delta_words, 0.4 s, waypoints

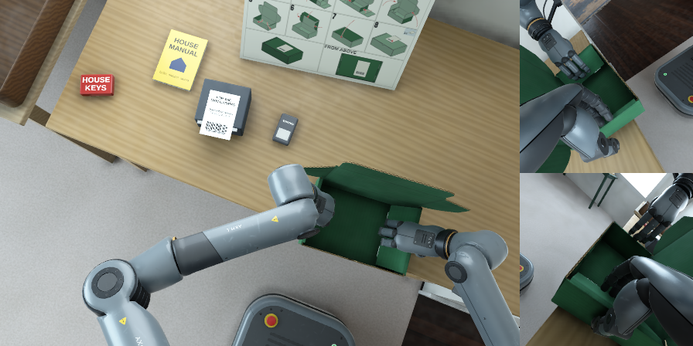R 333 1080 4, 0 100 1, -95 -1 31, 43, tips 16 15 123, 26 74 124, 6 76 124, -15 72 121. L 101 1028 73, -23 97 7, -92 -24 30, 30, tips 17 -23 124, 26 -69 125, 6 -71 125, -15 -70 121. Base. Camera 1888, 0 99 16, 100 0 0

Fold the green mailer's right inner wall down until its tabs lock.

R down 2 away 3 tipaway 0 close 22t502523496i500493499m500494499r500497499 L down 12 tipleft 1 open 14t500500500i502475501m500497501r500501500 B500500499
